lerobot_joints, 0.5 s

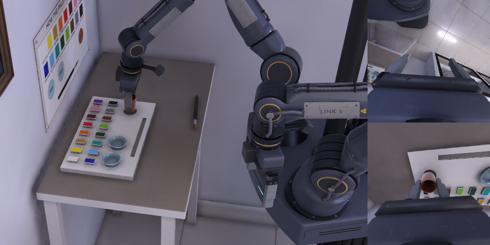R joints 26 34 10 97 -45 48 33, 470 -387 67, 3 -14 -99, 34 93 -12, 39. L joints -28 -17 -12 123 -23 80 22, 261 241 270, 0 0 -100, 0 100 0, 110. Torso joints 529. Base. Camera 643 1154 1209, -17 -76 -62, -98 20 3
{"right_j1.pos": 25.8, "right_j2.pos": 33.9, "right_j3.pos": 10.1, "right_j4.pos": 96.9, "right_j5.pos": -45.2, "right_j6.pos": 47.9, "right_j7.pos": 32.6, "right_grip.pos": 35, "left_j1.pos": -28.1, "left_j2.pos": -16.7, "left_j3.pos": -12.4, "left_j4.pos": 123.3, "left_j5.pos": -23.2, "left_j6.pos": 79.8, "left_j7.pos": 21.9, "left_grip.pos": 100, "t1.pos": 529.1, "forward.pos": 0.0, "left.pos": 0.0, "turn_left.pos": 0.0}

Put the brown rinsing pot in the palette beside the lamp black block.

{"right_j1.pos": 25.8, "right_j2.pos": 34.8, "right_j3.pos": 9.7, "right_j4.pos": 97.2, "right_j5.pos": -45.5, "right_j6.pos": 46.9, "right_j7.pos": 33.0, "right_grip.pos": 30, "left_j1.pos": -28.1, "left_j2.pos": -16.7, "left_j3.pos": -12.4, "left_j4.pos": 123.3, "left_j5.pos": -23.2, "left_j6.pos": 79.8, "left_j7.pos": 21.9, "left_grip.pos": 100, "t1.pos": 529.1, "forward.pos": 0.0, "left.pos": 0.0, "turn_left.pos": 0.0}
